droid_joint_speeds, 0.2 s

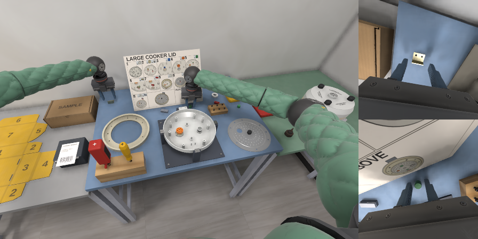R joints 59 37 -71 89 65 -89 54, 837 -201 15, 0 0 -100, -12 -99 0, 32. L joints 81 34 -99 69 -92 73 -140, 957 274 46, 0 0 -100, 8 -100 0, 54. Torso joints 782. Base. Head -10 48. Camera 146 -13 689, 66 -11 -75, -17 -99 0

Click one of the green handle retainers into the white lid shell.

[0.00, 0.00, 0.00, 0.00, 0.00, 0.00, 0.00, 1.00, 0.00, 0.00, 0.00, 0.00, 0.00, 0.00, 0.00, 0.51, 0.000, 0.000, 0.000, 0.00, 0.00, 0.00]
